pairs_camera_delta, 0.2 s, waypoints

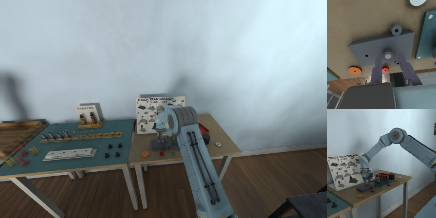R -19 225 863, 0 86 50, 99 -6 11, 34. Camera 1488, 0 -86 -51

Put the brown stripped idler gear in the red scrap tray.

position x=+12 y=-34 z=-20 rotation rx=+0.0 ry=-5.2 rz=-3.0
